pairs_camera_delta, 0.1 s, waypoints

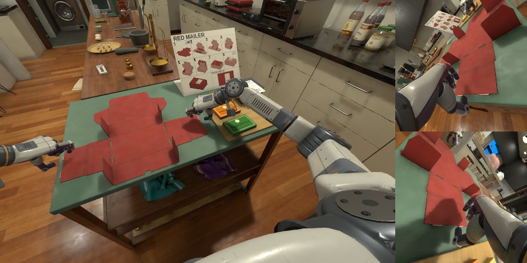R 3 -58 727, -20 54 82, -98 -16 -14, 30, tips 16 16 107, 16 78 107, 6 43 74, -10 40 66, -21 39 60. L -483 98 577, 0 47 88, -64 68 -36, 31, tips 16 -15 107, 16 -78 107, 6 -43 74, -10 -40 66, -21 -39 60. Base. Camera 1288, 0 -69 -72

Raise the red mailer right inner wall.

R: position x=-6 y=+15 z=+15 rotation rx=-0.5 ry=+0.5 rz=+0.6 grip=-1 thumb thumb_x=+0 thumb_y=-1 thumb_z=-1 middle middle_x=+1 middle_y=+0 middle_z=+0 ring ring_x=+0 ring_y=+0 ring_z=+0 little little_x=+0 little_y=+0 little_z=+0 | L: position x=+1 y=+13 z=+18 rotation rx=-0.2 ry=-0.3 rz=-0.7 grip=-1 thumb thumb_x=+0 thumb_y=+0 thumb_z=+0 index index_x=+0 index_y=+0 index_z=+0 middle middle_x=+1 middle_y=+0 middle_z=+0 ring ring_x=+0 ring_y=+0 ring_z=-1 little little_x=+0 little_y=+0 little_z=+0 | base forward=+0 left=+0 turn_left=+0.0
